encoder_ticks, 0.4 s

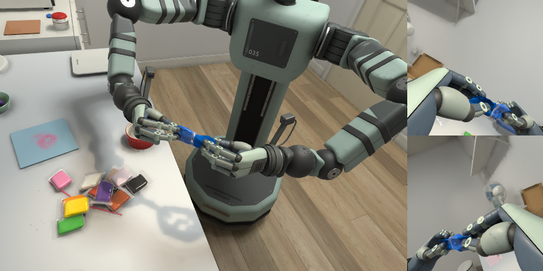R joints 102 40 41 87 -53 -6 -2, 597 -77 239, -1 100 1, 95 1 30, 1, tips 11 31 105, 20 43 106, 5 45 107, -8 35 50. L joints 103 30 41 88 -52 6 -2, 599 -2 242, 0 -100 0, -95 0 -30, 5, tips 14 -29 105, 20 -47 105, 5 -47 106, -8 -34 54. Torso joints 610. Camera 950 95 623, -68 -21 -70, -40 91 11
3211,2509,2510,3043,1441,1983,2029,1,11,31,105,20,43,106,5,45,107,-8,35,50,3220,2388,2514,3050,1459,2112,2020,5,14,-29,105,20,-47,105,5,-47,106,-8,-34,54,610

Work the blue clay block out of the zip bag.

3212,2514,2508,3041,1439,1976,2032,0,13,35,104,19,40,105,5,40,105,-8,34,53,3221,2389,2514,3050,1459,2111,2021,2,13,-32,104,20,-47,105,5,-45,105,-8,-34,54,610
